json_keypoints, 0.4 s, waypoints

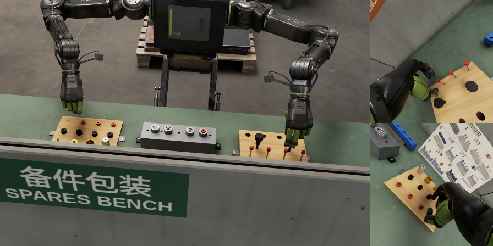R 452 -356 871, 0 0 -100, 96 27 0, 13, tips 17 27 106, 17 67 108, 6 43 74, -10 40 66, -21 39 59. L 570 363 939, 0 0 -100, -100 -1 0, 37, tips 15 -21 124, 24 -73 125, 6 -72 125, -10 -40 66, -21 -39 59. Base. Camera 1545 74 1869, -73 -3 -68, -8 100 4
{"right": {"points": [451.7, -356.0, 991.0, 436.3, -360.3, 870.9, 467.8, -351.6, 871.0], "thumb": [17.3, 27.2, 106.5], "index": [17.3, 66.6, 107.7], "middle": [6.3, 43.1, 73.7], "ring": [-9.9, 39.8, 65.8], "little": [-21.2, 39.2, 59.4]}, "left": {"points": [570.0, 362.2, 1059.3, 541.7, 362.4, 939.3, 598.3, 362.9, 939.3], "thumb": [14.7, -20.8, 124.1], "index": [23.6, -72.7, 125.1], "middle": [6.4, -72.1, 125.3], "ring": [-9.7, -40.1, 66.2], "little": [-21.4, -39.2, 59.3]}, "base": [0.0, 0.0, 0.000]}

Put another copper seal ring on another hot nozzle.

{"right": {"points": [451.5, -353.4, 928.0, 435.9, -358.0, 807.9, 467.9, -349.2, 808.0], "thumb": [17.3, 28.2, 106.5], "index": [17.2, 66.4, 107.7], "middle": [6.3, 43.2, 73.9], "ring": [-10.0, 39.9, 65.9], "little": [-20.6, 38.5, 58.7]}, "left": {"points": [570.1, 362.3, 1059.2, 542.0, 362.5, 939.2, 598.3, 363.1, 939.2], "thumb": [14.6, -21.0, 124.1], "index": [23.4, -72.7, 125.1], "middle": [6.4, -72.0, 125.3], "ring": [-9.7, -40.1, 66.3], "little": [-21.2, -39.2, 59.4]}, "base": [-0.2, -0.3, 0.000]}
